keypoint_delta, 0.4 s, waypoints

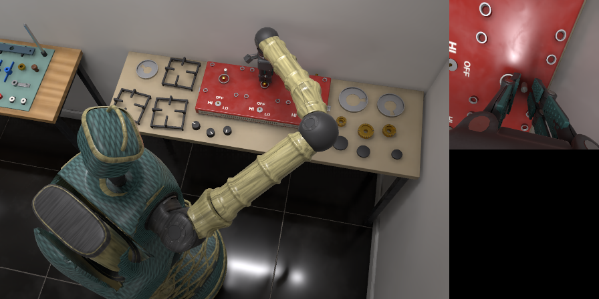R 49 1581 1030, 0 100 0, 21 0 98, 26. Base. Camera 2482, -7 91 41, 100 8 0

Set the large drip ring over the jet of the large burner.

R500498500500500504499500496 B500500500
